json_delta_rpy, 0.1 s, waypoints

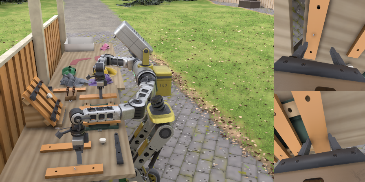R 338 -108 86, 0 0 -100, 2 -100 0, 55. L 432 586 71, 0 -1 -100, 3 -100 1, 75. Base. Camera 297 1657 818, -11 -92 -37, -99 12 1

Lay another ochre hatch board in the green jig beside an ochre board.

{"right": {"position": {"x": -2.3, "y": 24.5, "z": -11.2}, "rotation": {"roll": 0.2, "pitch": -0.4, "yaw": 0.1}, "grip": 0.41}, "left": {"position": {"x": 7.0, "y": 23.1, "z": -11.0}, "rotation": {"roll": 0.5, "pitch": -0.2, "yaw": -0.1}}}
